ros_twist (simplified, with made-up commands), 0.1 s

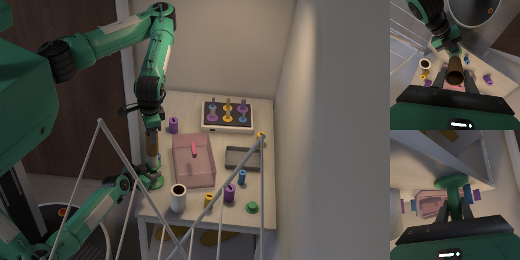R 417 287 54, 12 87 -47, -99 14 0, 29. L 416 284 248, 1 0 -100, -73 69 -1, 42. Base. Camera 1033 -545 1334, -33 61 -72, 86 51 3

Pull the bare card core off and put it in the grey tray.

right_twist: {linear: {x: 0.000, y: 0.000, z: 0.000}, angular: {x: 0.00, y: 0.00, z: 0.00}}
right_gripper: {position: 0.001}
left_twist: {linear: {x: 0.008, y: -0.001, z: 0.198}, angular: {x: 0.00, y: 0.00, z: 0.00}}
left_gripper: {position: 0.039}
cmd_vel: {linear: {x: 0.000, y: 0.000}, angular: {z: 0.00}}
